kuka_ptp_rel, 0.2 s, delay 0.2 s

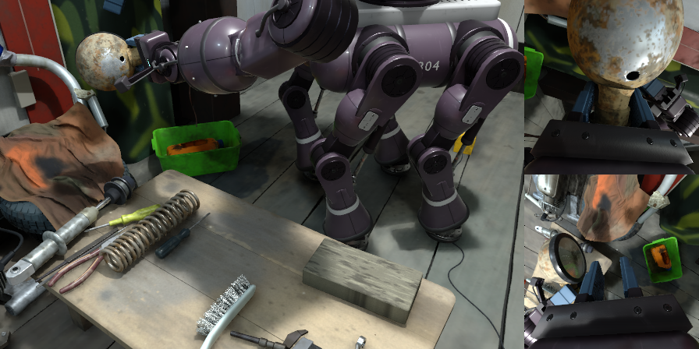R joints 92 54 -70 115 33 -79 -91, 677 -81 408, 39 5 -92, -4 -100 -7, 28. L joints 54 45 -49 97 27 11 -79, 622 37 331, 52 -84 -14, 19 -5 98, 49. Torso joints 16. Camera 519 1056 662, -13 -82 -55, -99 16 0

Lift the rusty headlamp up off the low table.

R: PTP_REL {A1 0.23, A2 0.10, A3 -0.21, A4 0.06, A5 -0.37, A6 0.39, A7 -0.83}
L: PTP_REL {A1 -0.01, A2 0.05, A3 -0.01, A4 -0.02, A5 0.00, A6 0.07, A7 0.03}
L: GRIP(39.5)
